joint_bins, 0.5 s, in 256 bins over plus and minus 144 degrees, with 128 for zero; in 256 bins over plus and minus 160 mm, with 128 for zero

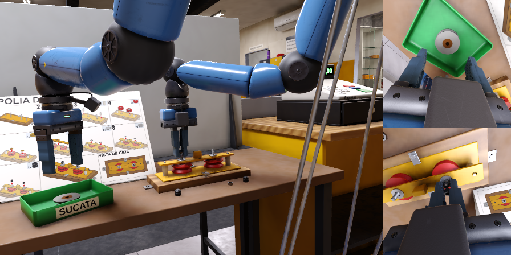R joints -17 13 88 0 -101 -134, 497 -85 85, 0 0 -100, 48 88 0, 12. L joints -1 24 76 0 -100 23, 579 205 103, 0 0 -100, 37 -93 0, 70. Torso joints 764. Base. Camera -65 460 245, 68 -72 -12, -73 -68 -5

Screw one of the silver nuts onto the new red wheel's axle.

128 128 128 128 128 144 0 128 128 128 128 128 128 189 128 128 128 128
